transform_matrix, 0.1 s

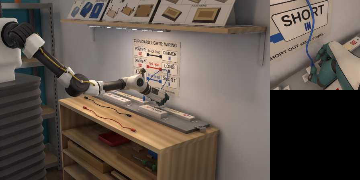R 609 -554 63, 62 27 -74, 40 -92 0, 10, tips 18 29 107, 18 65 108, 6 43 74, -10 40 66, -21 39 59. Base. Camera -927 -1509 568, 78 57 -24, 59 -81 0
matrix: 0.678 0.401 0.616 0.609 0.300 -0.916 0.266 -0.554 0.671 0.004 -0.742 0.063; gripper: 0.010; thumb: 0.018 0.029 0.107; index: 0.018 0.065 0.108; middle: 0.006 0.043 0.074; ring: -0.010 0.040 0.066; little: -0.021 0.039 0.059
base: 0.000 0.000 0.000

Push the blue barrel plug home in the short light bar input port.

matrix: 0.678 0.401 0.616 0.617 0.300 -0.916 0.266 -0.550 0.671 0.004 -0.742 0.063; gripper: 0.004; thumb: 0.018 0.034 0.107; index: 0.019 0.060 0.108; ring: -0.010 0.041 0.065
